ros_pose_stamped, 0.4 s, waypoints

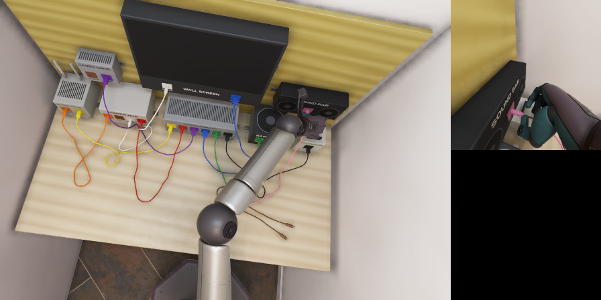R 798 -261 225, 55 -2 -83, -2 -100 1, 7, tips 17 31 106, 18 63 108, 6 43 74, -10 40 69, -22 39 59. Base. Camera 313 88 1158, 33 -7 -94, 11 -99 11
pose: {position: {x: 0.7985, y: -0.2606, z: 0.2247}, orientation: {x: 0.957, y: -0.009, z: 0.289, w: 0.008}}
gripper: {position: 0.0068}
thumb: {thumb_x: 0.0173, thumb_y: 0.0312, thumb_z: 0.1061}
index: {index_x: 0.0178, index_y: 0.0629, index_z: 0.1078}
middle: {middle_x: 0.0058, middle_y: 0.0431, middle_z: 0.0743}
ring: {ring_x: -0.0099, ring_y: 0.0400, ring_z: 0.0687}
little: {little_x: -0.0217, little_y: 0.0390, little_z: 0.0593}
base: {forward: 0.0000, left: 0.0000, turn_left: 0.000}

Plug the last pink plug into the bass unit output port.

pose: {position: {x: 0.6914, y: -0.2570, z: 0.2404}, orientation: {x: 0.956, y: 0.041, z: 0.291, w: -0.009}}
thumb: {thumb_x: 0.0174, thumb_y: 0.0307, thumb_z: 0.1065}
index: {index_x: 0.0181, index_y: 0.0628, index_z: 0.1082}
middle: {middle_x: 0.0057, middle_y: 0.0432, middle_z: 0.0746}
ring: {ring_x: -0.0099, ring_y: 0.0400, ring_z: 0.0663}
little: {little_x: -0.0215, little_y: 0.0390, little_z: 0.0594}
